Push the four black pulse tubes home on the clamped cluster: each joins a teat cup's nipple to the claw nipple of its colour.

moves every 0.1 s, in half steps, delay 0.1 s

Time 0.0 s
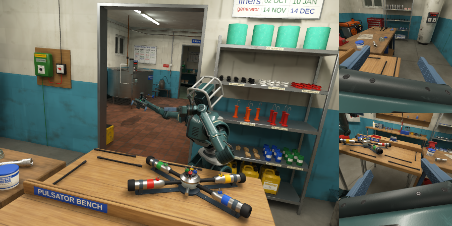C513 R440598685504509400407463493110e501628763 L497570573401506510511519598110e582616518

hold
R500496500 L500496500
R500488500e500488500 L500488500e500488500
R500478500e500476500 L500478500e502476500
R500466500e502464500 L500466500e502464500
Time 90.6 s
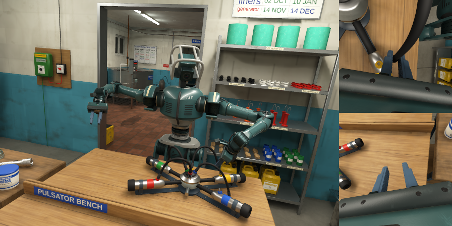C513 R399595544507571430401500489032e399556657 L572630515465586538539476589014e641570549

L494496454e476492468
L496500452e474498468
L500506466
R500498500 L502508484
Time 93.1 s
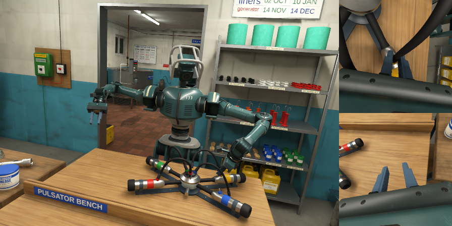C513 R398595544508571430401500489032e399557657 L573636507466586537540477589014e637571543

L498492500502498502500
hold
hold
L498492500500500502510
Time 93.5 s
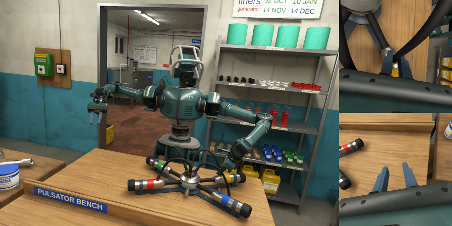C513 R399595543508571430401500489032e399557657 L573636507466586538539477589014e637572544

hold
L498494500
hold
L502502498502500500500
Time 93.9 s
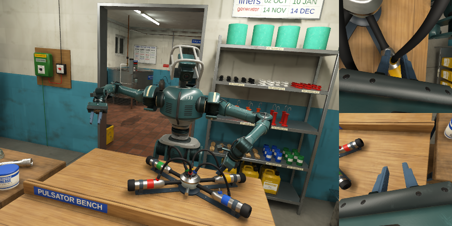C513 R399595544508571430401500489032e399557657 L573635507465586538539477589024e637571544

L516492490
L530482480500500498508
L542476472496498494500
L546474470490494488500
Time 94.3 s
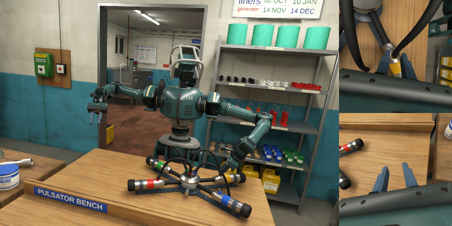C513 R399595544508571430401500489032e399557657 L577633504466586538539476589029e638571544

L540478472484490482500
L530484478480488478500
L524492478478488476500
L522496474478486474500
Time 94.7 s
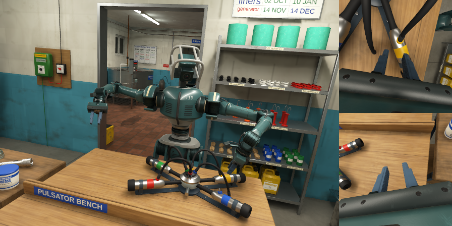C513 R399595544508571430401500489032e399557657 L585628499475594525530483594032e640568546

L520500472476486476500
L518504470476486476500
L518504470476486478500e500490498
L516506470474486478500
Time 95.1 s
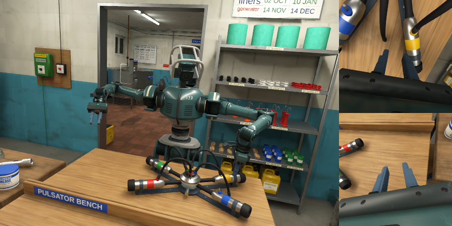C513 R399595544508571430401500489032e399557657 L589629492491599507517495598032e641567548

L516514476474486478500
L514522480474486478500
L510526486476486482500
L506528490478488484500
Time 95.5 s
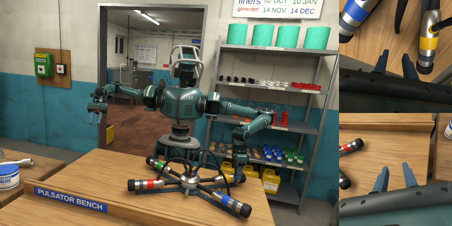C513 R399595544508571430401500489032e399556657 L592632488507599488508511599032e641566547

L504532494482492488500
L502536494488496492500
L504534494
L504530496
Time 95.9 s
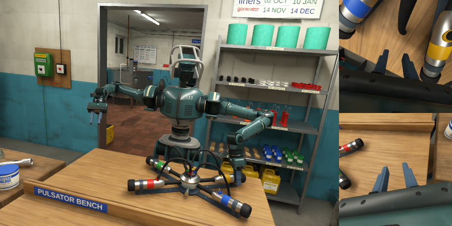C513 R399595544508571430401500489032e399556657 L593638486515596478504522597032e640568547

L502516498
hold
hold
L496498500504500510500
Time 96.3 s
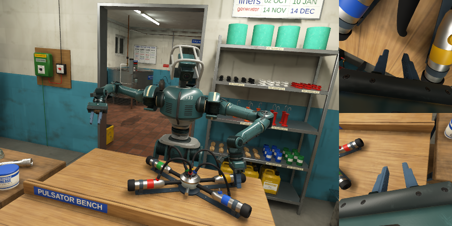C513 R399595544508571430401500489032e399556657 L594641486515596478504522597032e639569546

L492498500508502520500
L492498502510502528500
L492498502510502530500
L492498500512504532500
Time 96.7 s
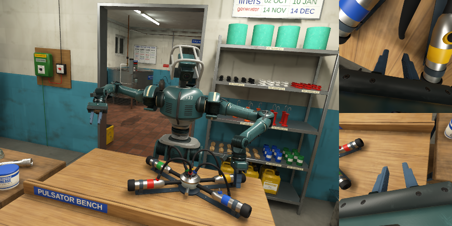C513 R399595543508571430401500489032e399556657 L592641486501599483502517598032e641569548

L492498500512504534500
L492498500512504534500
L492498500510504534500
L490498500510504532500
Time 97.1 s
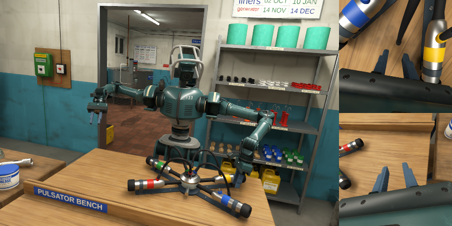C513 R399595544508571430401500489032e399556657 L590641486476597491502509600032e643569551

L490498500510504532500
L490498500510502530500
L494500500508502526500
L492502500506502516500
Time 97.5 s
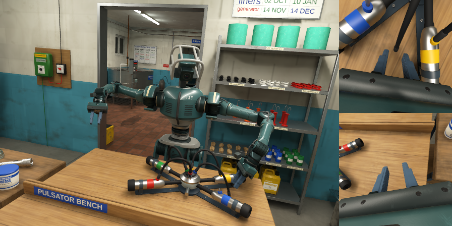C513 R399595543508571430401500489032e399556657 L589640486455589499502503600032e644571552

L492504500
hold
hold
hold
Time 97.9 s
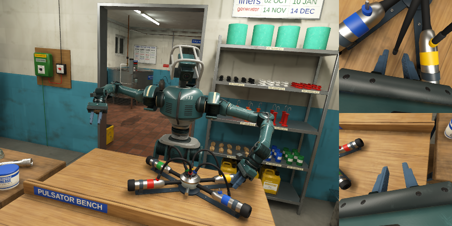C513 R399595543508571430401500489032e399556657 L587641486451587500503501600032e643572552

L494518502500500494500e494496490
L486538504502500488500
L480550504502500486500
L480550504502500488500
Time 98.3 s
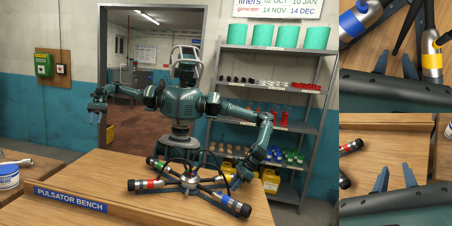C513 R399595544508571430401500489032e399556657 L586646486456590501503500600032e642572550

L484540502
L490528502
L496516500
hold
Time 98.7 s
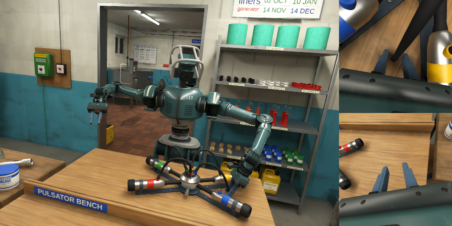C513 R399595543508571430401500489032e399556657 L583654487459591502503499600032e639574546

hold
L500498500500500500468
hold
hold
hold
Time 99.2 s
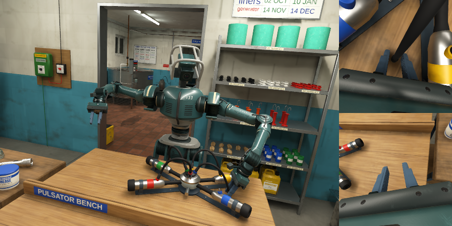C513 R399595543508571430401500489032e399556657 L583654487459591502503500600023e639575546

hold
hold
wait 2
L498480500
L494456498498498500500
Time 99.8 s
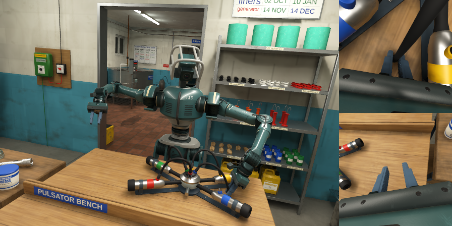C513 R399595543508571430401500489032e399556657 L583654487459591502503500600013e639575546

L486436494490496504500
L478428490480492506500
L470426482474488510500
L462428476472486512500
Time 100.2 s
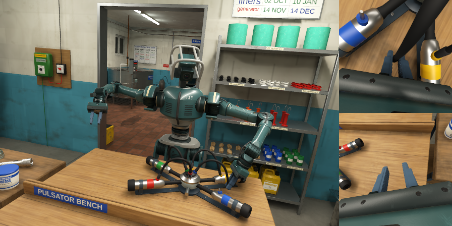C513 R399595543508571430401500489032e399556657 L580642485458590494500507600013e642571550

L460440474474486510500
L462456474478488508500
L472478476484492508500
L482496480490496504500
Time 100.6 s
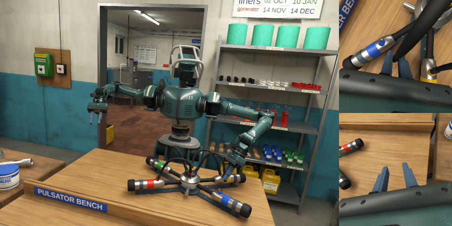C513 R399595544508571430401500489032e399556657 L572629480453584473489525596013e644569553

L488508482
L488512484498500500500
L492510490
hold
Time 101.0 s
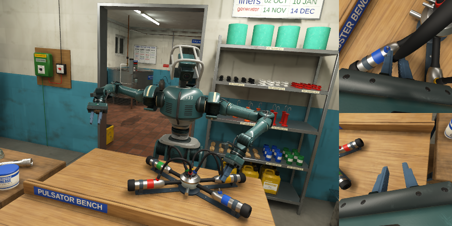C513 R399595543508571430401500489032e399556657 L569630476452582468487529595013e643570550

hold
hold
L484500486
L468502470e476498468
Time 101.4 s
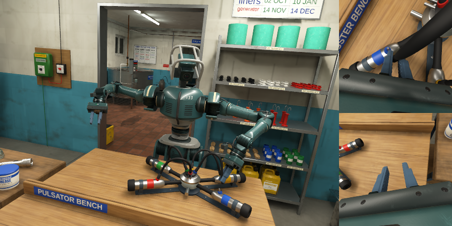C513 R399595544508571430401500489032e399556657 L569630476452582468487529595013e642570550

L466504468e470498462
L478506476
L492506488
L500506494
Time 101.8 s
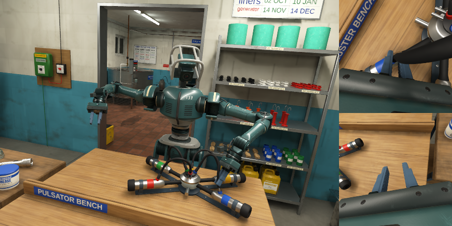C513 R399595543508571430401500489032e399557657 L563631470452582468487529595013e637570543

L502508498
L502510498
L504512496
L504514496
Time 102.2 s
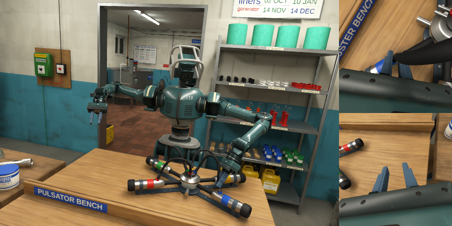C513 R399595543508571430401500489032e399556657 L563633469452582468487529595013e637571543

L506516496
L508522496502498496500
L508524496502498496500
hold
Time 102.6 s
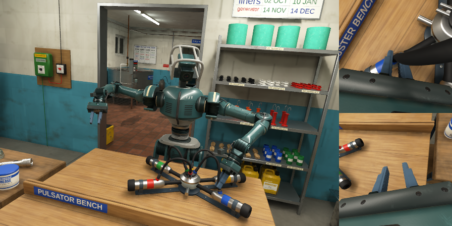C513 R398595544508571430401500489032e399556657 L564634469452582468487530595013e636571543

hold
L508526494
L512536492502498496500
L514544490502498494500
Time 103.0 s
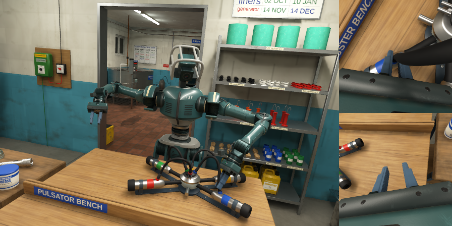C513 R399595544508571430401500489032e399556657 L564635468452581468487530595013e636572542

L516550488502498492500
hold
hold
L510530494504498496500
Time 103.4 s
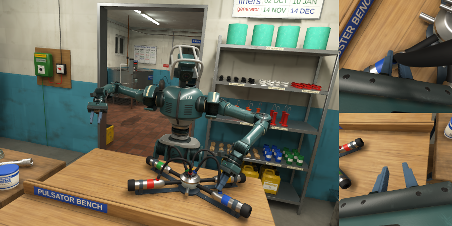C513 R398595545508570429401500489032e399556657 L564636468453582467487531594013e636572542

L508520496504500498500
L504508500502500500500
L500498502502500502500
L500494502
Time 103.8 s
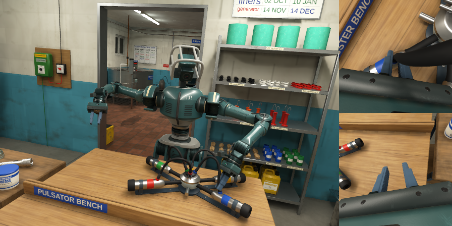C513 R399595544508571430401500489032e399557657 L564636468452582468488530595013e636572542

L500494502500500502500
hold
hold
L500494502500500502511
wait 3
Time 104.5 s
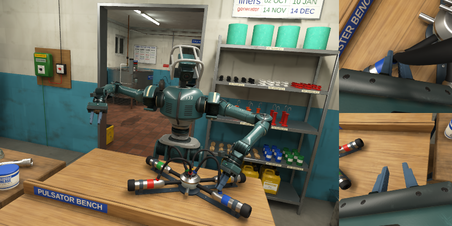C513 R399595543508571430401500489032e399557657 L564636468452582468487529595013e636572542

hold
hold
L502500500
L514488502
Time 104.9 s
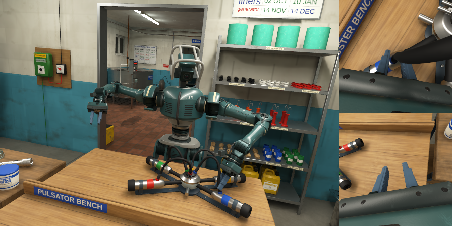C513 R399595543508571430401500489032e399556657 L564635468451581468487529595024e636572543

L530472502500500500508
L548456498
L558446494
L562444494
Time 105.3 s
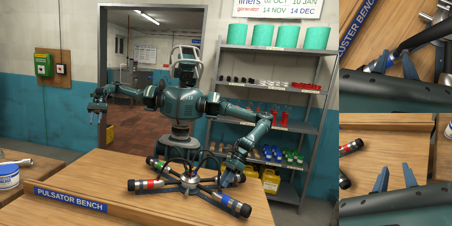C513 R399595544508571430401500489032e399556657 L570630469451581468487529595032e639570546

L560446494
L554454496
L544464498
L534476498
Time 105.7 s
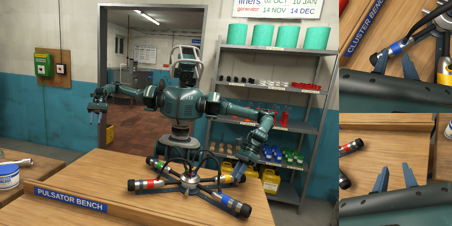C513 R399595544508571430401500489032e399556657 L582619468452581468487529595032e644568552

L526484496
L514494496
L504498498
hold
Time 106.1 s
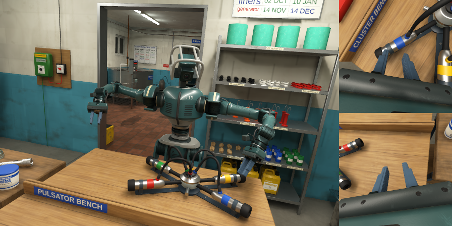C513 R399595544508571430401500489032e399556657 L588615467451581468487529595032e645567554

hold
hold
hold
hold
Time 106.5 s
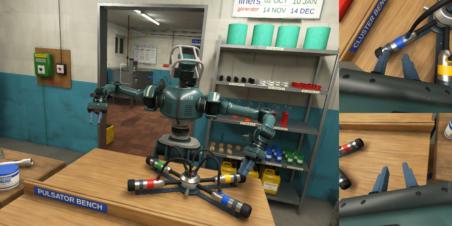C513 R399595544508571430401500489032e399556657 L588615467452581468487529595032e645567554

hold
hold
hold
hold
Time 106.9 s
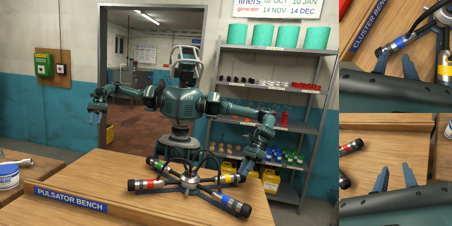C513 R399595543508571430401500489032e399556657 L588615467452581468487529595032e645567553

done
